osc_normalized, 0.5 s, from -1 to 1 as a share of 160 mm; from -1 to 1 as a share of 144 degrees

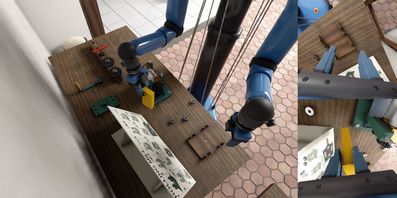R 403 -208 167, 4 33 -94, -99 13 0, 28. L 440 214 192, 1 0 -100, 94 34 1, 53. Base. Camera 812 66 880, -45 -27 -85, -50 87 -1

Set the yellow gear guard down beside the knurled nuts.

[-0.176, 0.596, -0.085, 0.001, 0.001, 0.125, 1.00, 0.000, 0.000, 0.000, 0.000, 0.000, 0.000, -0.12, 0.000, 0.000, 0.000]
